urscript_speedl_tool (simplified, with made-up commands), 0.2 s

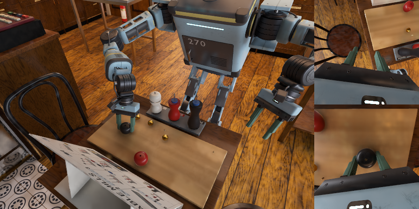R -171 640 571, -10 94 -33, -96 1 30, 52. L 300 484 406, -41 88 -25, -53 0 85, 50. Base. Camera 1430, -3 66 75, 100 5 0

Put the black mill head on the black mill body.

right: speedl(in_tool([0.000, 0.000, 0.000, 0.00, 0.00, 0.00]), a=5)
right: rq_move(158)
left: speedl(in_tool([0.000, 0.000, 0.000, 0.00, 0.00, 0.00]), a=5)
left: rq_move(138)
set_base([0.000, 0.000, 0.00])
